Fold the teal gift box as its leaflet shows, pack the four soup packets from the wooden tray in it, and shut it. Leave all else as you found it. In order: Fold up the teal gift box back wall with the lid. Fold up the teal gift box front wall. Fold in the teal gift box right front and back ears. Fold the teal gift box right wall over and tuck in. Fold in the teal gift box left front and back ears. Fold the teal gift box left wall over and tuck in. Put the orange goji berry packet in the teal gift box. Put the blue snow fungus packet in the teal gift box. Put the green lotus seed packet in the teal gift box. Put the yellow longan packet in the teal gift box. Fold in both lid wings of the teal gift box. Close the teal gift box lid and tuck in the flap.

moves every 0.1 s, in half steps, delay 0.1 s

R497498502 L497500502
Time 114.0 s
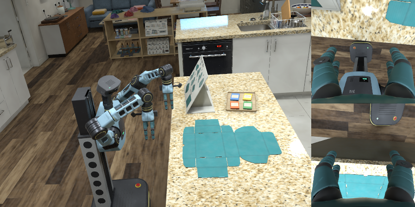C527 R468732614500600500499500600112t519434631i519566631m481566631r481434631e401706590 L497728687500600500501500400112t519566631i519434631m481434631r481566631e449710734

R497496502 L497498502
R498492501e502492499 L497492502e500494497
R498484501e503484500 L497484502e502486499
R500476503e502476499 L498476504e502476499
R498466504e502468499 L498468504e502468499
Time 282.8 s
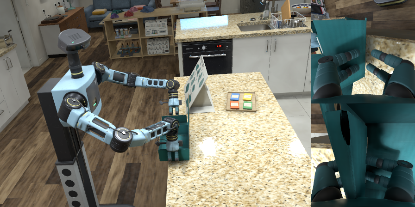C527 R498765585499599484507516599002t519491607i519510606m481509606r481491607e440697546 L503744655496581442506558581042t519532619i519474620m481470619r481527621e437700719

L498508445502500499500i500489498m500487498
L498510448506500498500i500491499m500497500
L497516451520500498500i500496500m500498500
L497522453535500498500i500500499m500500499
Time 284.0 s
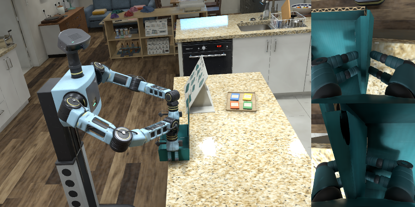C527 R498765585499599484507516599002t519491607i519510606m481509606r481491607e440697546 L503757643499599483507517598020t519520612i519484611m481485610r481517610e447699703

L501530516529500499500t500503500i500496501m500496501r500503501
L501526516519500499500t500501498i500497499m500497499r500503499
L500522514t500502497i500496498m500495498r500506498
L500518514506500501500i500503498m500502498r500503498
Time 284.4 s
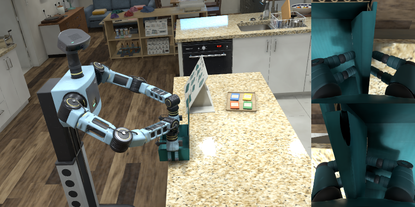C527 R498765585499599484507516599002t519491607i519510606m481509606r481491607e440697547 L503761644500600498508502600029t519523611i519478611m481478610r481520611e449699699

L501518512t500499498i500501499m500500499
L500516510503500500500i500501500m500501500r500499499
Lt500495498i500506498m500505498r500493497
L501514512t500492495i500513494m500513494r500486492
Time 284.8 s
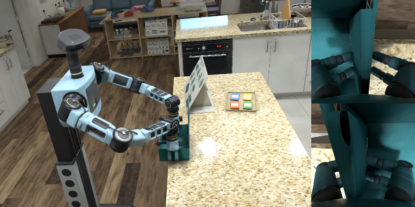C527 R498765585499599484507516599002t519491607i519510606m481509606r481491607e440697547 L503761645500600500508500600030t519522609i519476608m481476608r481522609e449699699

L501514512t500488492i500519488m500519488r500481487
Lt500492495i500516491m500516491r500487491
Lt500492493i500517488m500517488r500486489
Lt500493493i500516489m500516489r500486489
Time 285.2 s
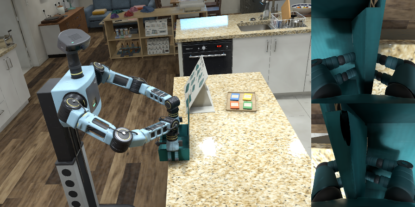C527 R498765585499599484507516599002t519491607i519510606m481509606r481491607e440697546 L503763645501600501507499600014t519514606i519484604m481484604r481513604e448699698

Li500511493m500511493r500489492
Lt500490492i500513492m500513492r500486492
Lt500491493i500513493m500513493
Lm500513492
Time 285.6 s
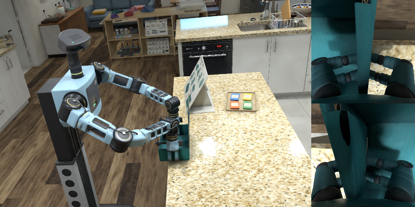C527 R498765585499599484507516599002t519491607i519510606m481509606r481491607e440697546 L503763646501600501507499600003t519510605i519490602m481490603r481509603e448699699

Lt500493494i500513491r500486490
Lm500514490r500486489
Li500513490
Lt500493494
L501500502500500500500
Lm500513489
Lr500485488
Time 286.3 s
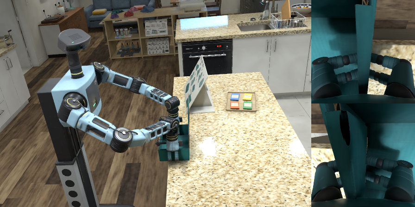C527 R498765585499599484507516599002t519491607i519510606m481509606r481491607e440697546 L503763646501600501507499600003t519510605i519490603m481490604r481509604e448699699

Lt500493494
L500500500500500500500
hold
hold
hold
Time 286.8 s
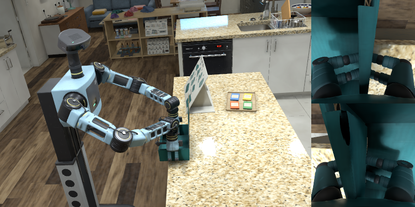C527 R498765585499599484507516599002t519491607i519510606m481509606r481491607e440697546 L503763646502600501506499600003t519510606i519491603m481490604r481509604e448699699

Lt500495496i500509493m500510492r500489491
Lt500499499i500503498m500503498r500497498
Lt500501500i500499500m500499500r500501500
Lt500503500i500497500m500497500r500503500
Lt500505500i500495500m500495500r500505500
Lt500507501i500492502m500493502r500507502
Lt500506502i500491505m500491504r500508504
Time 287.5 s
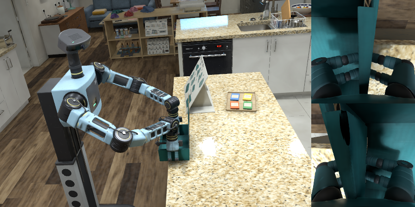C527 R498765585499599484507516599002t519491607i519510606m481509606r481491607e440697546 L503763646502600501506499600012t519514606i519487604m481486604r481513605e448699699

Lt500504502i500495505m500495504r500505504
Lt500497502i500501504m500502503r500498503
Lm500503502r500497502
Li500505501m500504501r500496501
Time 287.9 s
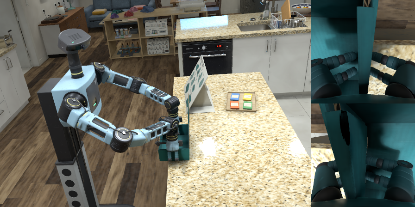C527 R498765585499599484507516599002t519491607i519510606m481509606r481491607e440697546 L503763646502600501507499600020t519517609i519481609m481482609r481517609e448699699

Lt500495500i500505500m500505500r500495500
Lt500495500i500505500m500505500r500495500
Lt500495500i500505500m500505500r500495500
Lt500495500i500505500m500505500r500495500
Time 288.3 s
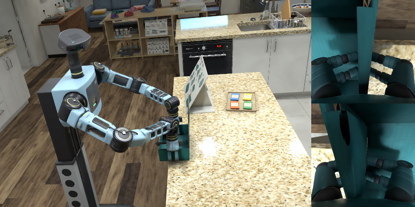C527 R498765585499599484507516599002t519491607i519510606m481509606r481491607e440697546 L503763646502600501507499600009t519512609i519487609m481487609r481512609e448699699

Lt500501500i500500499m500499500r500495500
Lt500497497i500506496m500505496r500495496
Lt500491492i500514488m500514489r500488489
Lt500486488i500520481m500520481r500482481
Li500520481m500520481r500482481
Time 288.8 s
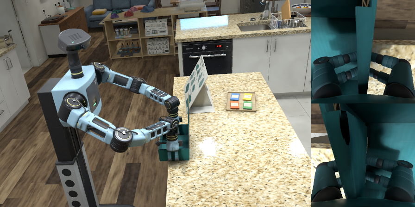C527 R498765585499599484507516599002t519491607i519510606m481509606r481491607e440697546 L503763646502600501506499600004t519509608i519490608m481489608r481509608e448699699

Li500519482m500519482r500482482
Lm500518483
Li500518483
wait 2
L501506502506502501500t500489492i500517485m500517485r500484485
L501510504511502502500t500492494i500514489m500513489r500487489
L501512504516502501500t500494497i500510493m500510493r500490493
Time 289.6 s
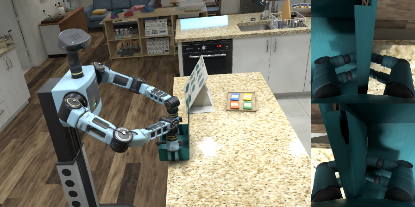C527 R498765585499599484507516599002t519491607i519510606m481509606r481491607e440697546 L503763646502600502507498600003t519509607i519490608m481490608r481509608e449699698

L501514504516500501500t500495497i500508494m500508495r500492494
L501518504514500500500t500496498i500506495m500506496r500494495
L501524504510500500500t500497499i500505497m500505498r500495497
L501528504i500504498m500504499r500495497
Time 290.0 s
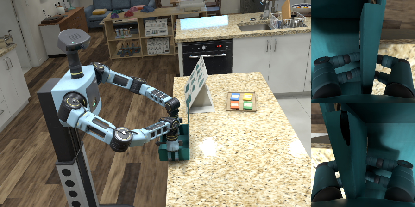C527 R498765585499599484507516599002t519491607i519510606m481509606r481491607e440697547 L503764646502600510507490599004t519509608i519490607m481490607r481510607e450699695

L501532504t500497499r500496498
L501536504t500498499m500503499
L501538504i500503500m500502500r500496499
L499534506m500502501r500496499
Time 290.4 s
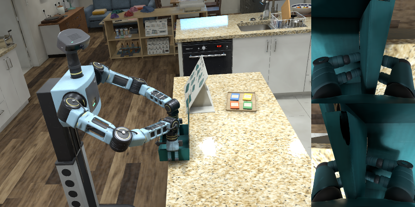C527 R498765585499599484507516599002t519491607i519510606m481509606r481491607e440697547 L503765646502599511508489599004t519510608i519490605m481490605r481510607e450699694

Li500502501
hold
hold
hold
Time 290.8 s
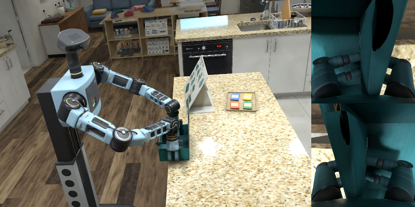C527 R498765585499599484507516599002t519491607i519510606m481509606r481491607e440697547 L503765646502599511507489599004t519510607i519490605m481490605r481510607e450699694

R497512500507500500500 L501520504495500503500t500496499i500504500m500504500r500495498
R497508502517500500500 L500514503488500504500t500492495i500510495m500510495r500488493
R498502504524500500500 L500506503482500503500t500488491i500516488m500516488r500482486
R496496505526502499500 L500500503480500502500t500487489i500518486m500517486r500481483
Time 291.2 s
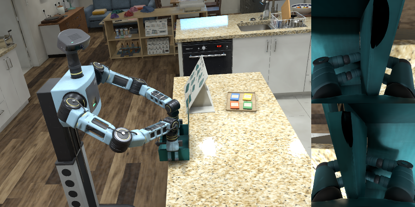C527 R497765585499599489507511599002t519491607i519510606m481509606r481491607e439698544 L503765646501600508508492599003t519510608i519491605m481491606r481510607e449700696

R496490505520502498500 L501492504
R493482505 L498486504t500487489
R486478505 L486478505i500517485m500517485
R476476504i500482483m500482483r500518483 L473476504
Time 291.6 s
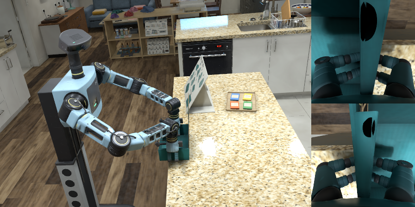C527 R497764586500600499508501600002t519492607i519510607m481510607r481491607e437698540 L503764646500600501508499600002t519510608i519491606m481491606r481510607e448700699

R477484502 L475482503
hold
hold
hold
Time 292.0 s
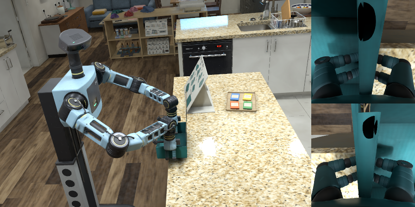C527 R494761586500600500508500600002t519492607i519510607m481510607r481491607e436698538 L500762647501600501508499600002t519510608i519491606m481491607r481510607e447700702

hold
hold
Rt500511491i500482482m500481481r500518484
L496498501
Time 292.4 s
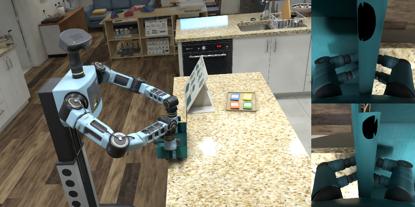C527 R495761586500600500508500600002t519492607i519510607m481510607r481491607e436698538 L500762647500600501508499600002t519510608i519491606m481491607r481510607e447700702

R496500498 L493498500
hold
hold
Lt500487490i500517483m500517483r500481484
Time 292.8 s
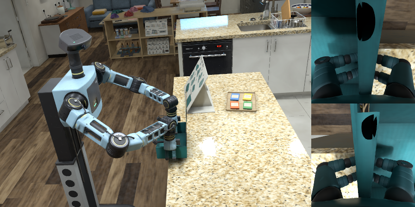C527 R494761586500600500508500600002t519492607i519510607m481510607r481492607e435698538 L500762646500600501507499600002t519510608i519491606m481491607r481510607e447700702

R497500500500500500500
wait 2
B502499500
B510497500
B522493500
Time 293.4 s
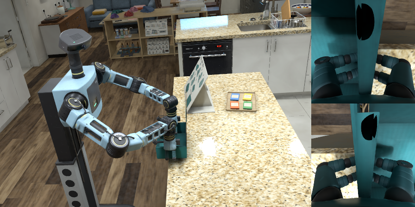C527 R495761586500600499507501600002t519492607i519510607m481510607r481491607e437698537 L500761646500600501507499600002t519510608i519491606m481491607r481510608e449700701

B533490501
Rt500511492i500482481m500481480r500518485 B540488501
B541487501
B538488500
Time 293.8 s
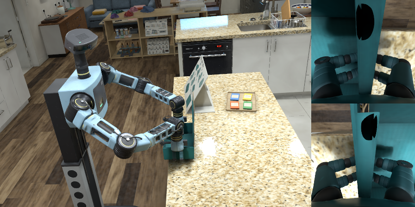C527 R509762581500600499507501600002t519492607i519510607m481510607r481491607e452698532 L514762641500600501507499600002t519510608i519491606m481491607r481510608e463700695

B529491500
B516495500
hold
hold
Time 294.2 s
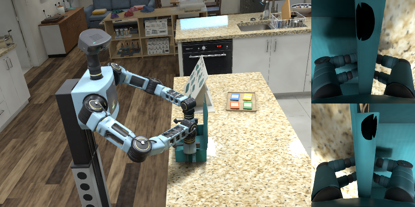C527 R519762576500600500507500600002t519492607i519510607m481510607r481491608e460698528 L525762637500600501507499600002t519510608i519491606m481491607r481510608e471700693

hold
L501500502
hold
hold
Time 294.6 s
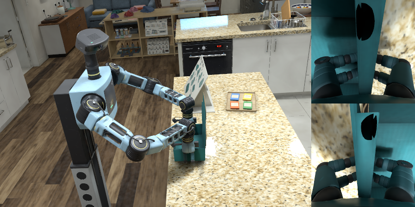C527 R518761577500600499507501600002t519492607i519510607m481510607r481492608e460698529 L523762638500600501507499600002t519510608i519491606m481491607r481510608e471700692

hold
hold
R498502501 L498502501500500500500
R506508501 L503508500
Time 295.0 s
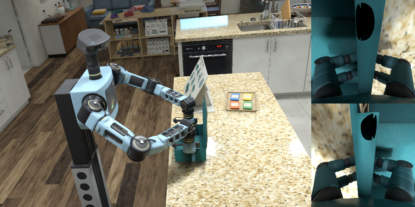C527 R518761577500600499507501600002t519492607i519510607m481510607r481492608e460698529 L524762637500600501507499600002t519510608i519491606m481491607r481510608e471700692

R510512500t500511493i500482480m500481479r500517486 L507512500
R510514500 L506512498497500500500
R508512501 L504510499t500488491i500518482
R507512500t500508495i500485486m500484485r500514490 L504510499t500490493i500514487m500514487r500485488
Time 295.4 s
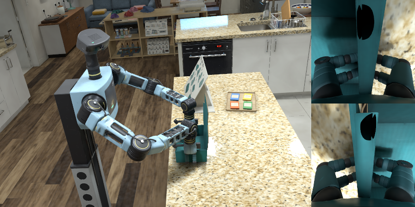C527 R520764577500600499507501600002t519491607i519510607m481510607r481491608e460698530 L525764637500600501507499600002t519510608i519491606m481491607r481510608e471700691

Rt500503498i500494496m500494495r500505497 Lt500497498i500505496m500505496r500495496
Rt500499500i500501500m500501500r500499500 Lt500501500i500499500m500499500r500501500
Rt500497500i500503500m500503500r500497500 Lt500503500i500497500m500497500r500503500
Rt500495500i500505500m500505500r500495500 Lt500505500i500495500m500495500r500505500
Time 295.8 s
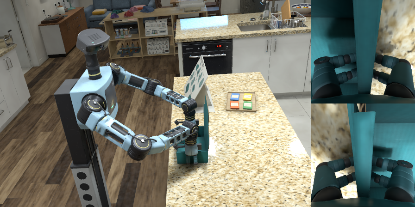C527 R521765577500600500507500600006t519490608i519512608m481512608r481490608e461698531 L526765637500600500507499600006t519511609i519489607m481489607r481511608e471700690

R498500501t500486501i500514501m500513501r500485500 Lt500513500i500486501m500486501r500513500
Rt500486501m500515501r500485500 Lt500513500i500487501r500514500
Rt500491501i500508501m500510501r500490501 Lt500508500i500491501m500491501r500509500
Rm500503500 Lr500503501
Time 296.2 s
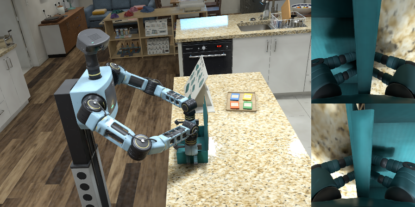C527 R521765577500600500507500600030t519477609i519523609m481524609r481477609e461699531 L526765637500600500507500600030t519524609i519478608m481478608r481523609e471700691

Li500499501
R498494501 L497496500
R498472501 L497474500
R498446501 L497446500m500500501
R497420500 L498420501
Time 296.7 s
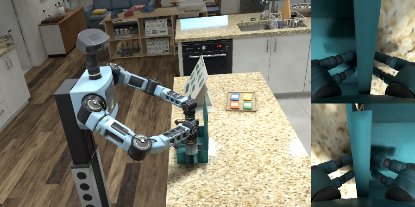C527 R521763577500600500507500600032t519476609i519524609m481525609r481475609e461698530 L526763637500600500507500600033t519524609i519476609m481476609r481524609e471700691

R496406498 L496404501
R497392500 L497392502
R497382500 L498382501
R498374501 L498376501
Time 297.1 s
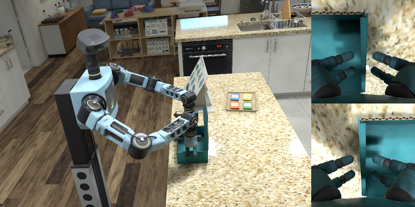C527 R521748577501600500507500600032t519476609i519524609m481525609r481475609e462693528 L526748637501600500507500600033t519524609i519476609m481476609r481524609e473695694

R498378501 L497378500
R497410500 L497408500
R497448500
hold
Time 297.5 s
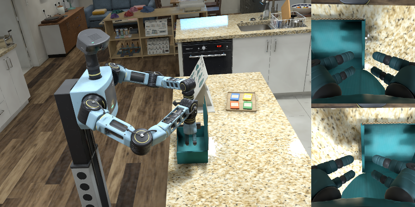C527 R521730577501600500507500600032t519476609i519524609m481525609r481475609e465687527 L526730637501600500507500600033t519524609i519476609m481476609r481524609e476689694

hold
hold
hold
Lt500501503i500498502m500498502r500502502
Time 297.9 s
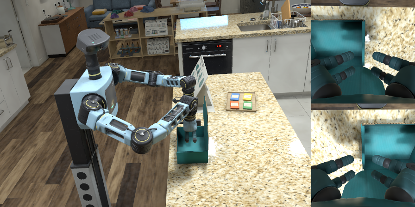C527 R521729577500600500507500600032t519476609i519524609m481525609r481475609e465687527 L526729637500600500507500600033t519524609i519476609m481476609r481524609e476689694

Lt500510513i500490512m500489512r500511512
Lt500524520i500474520m500474520r500526520
Lt500536518i500466519m500466519r500534519
Lt500531510i500469512m500469512r500531512
Li500482504m500482504r500518504
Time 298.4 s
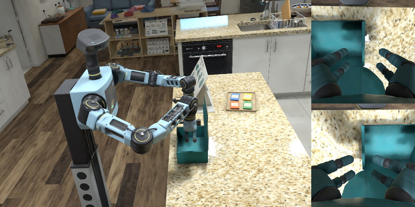C527 R521729577500600500507500600032t519476609i519524609m481525609r481475609e465687527 L526729637500600500507500600089t519554630i519449629m481449630r481551630e476689694

Lt500507500i500490500m500490500r500510500
hold
Li500497500
Rt500499503i500502503m500501503r500499502
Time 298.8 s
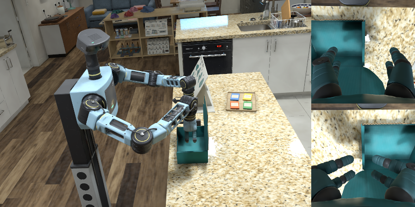C527 R521729577500600500507500600032t519476609i519524609m481525609r481475609e465687527 L526729637500600500507500600112t519566631i519434631m481435631r481565631e476689694

Rt500490513i500511513m500510513r500490512 Lm500499500
Rt500476520i500526521m500526521r500475521
Rt500464518i500534519m500534519r500466519
Rt500469510i500531511m500531511r500469511
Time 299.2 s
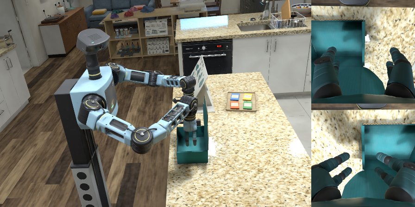C527 R521729577500600500507500600076t519453629i519546628m481545628r481455628e465687527 L526729637500600500507500600112t519566631i519434631m481434631r481566631e476689694

Ri500517504m500518504r500482504
Rt500493500i500510500m500510500r500490500
hold
hold
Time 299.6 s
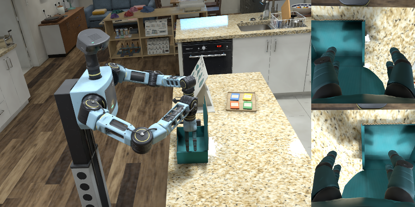C527 R521729577500600500507500600112t519434631i519565631m481565631r481435631e465687527 L526729637500600500507500600112t519566631i519434631m481434631r481566631e476689694

R497494500e502490499 L498494501
R497482500m500501500r500499500e502476499 L498480501e503478500
R497466500e503462500 L497464500e503462500
R498454501e501454502 L496454501e502452499
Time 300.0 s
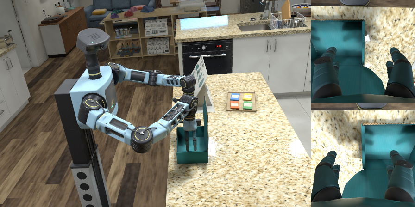C527 R521726577500600500507500600112t519434631i519566631m481566631r481434631e465684527 L526726637500600500507500600112t519566631i519434631m481434631r481566631e476687694

R496456501e501456504 L496456501e500454497
R496470501
L498486501
hold
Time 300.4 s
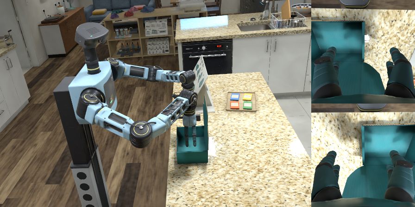C527 R521721577500600500507500600112t519434631i519566631m481566631r481434631e465678527 L526721637500600500507500600112t519566631i519434631m481434631r481566631e476681694

R500498500
hold
hold
hold
B500501499
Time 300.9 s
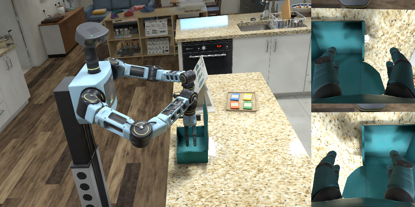C527 R521721577500600500507500600112t519434631i519566631m481566631r481434631e465678527 L526721637500600500507500600112t519566631i519434631m481434631r481566631e476681694

B498504494
B496509486
B494514478
B492519471
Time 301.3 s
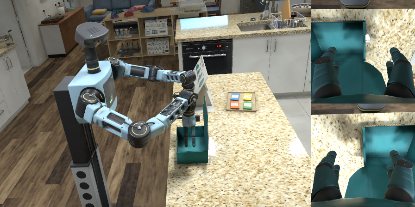C527 R519721575500600500511500599112t519434631i519566631m481566631r481434631e460678528 L525721635500600500511500599112t519566631i519434631m481434631r481566631e478681695

B489524464
B487528456
B486532449
B485537443
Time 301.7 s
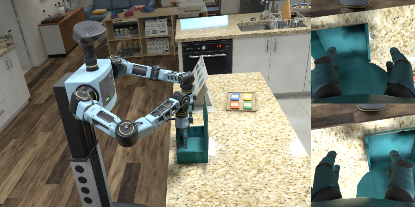C527 R509721572500600500523500597112t519434631i519566631m481566631r481434631e445678532 L523721631500600500523500597112t519566631i519434631m481434631r481566631e483681695

B483541438
B482544432
B481547427
B480551423
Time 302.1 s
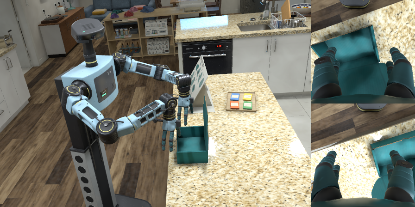C527 R493721570500600500542500591112t519434631i519566631m481566631r481434631e422678543 L518721625500600500541500591112t519566631i519434631m481434631r481566631e491681695

B480553420
B479554418
B479556416
B478557414
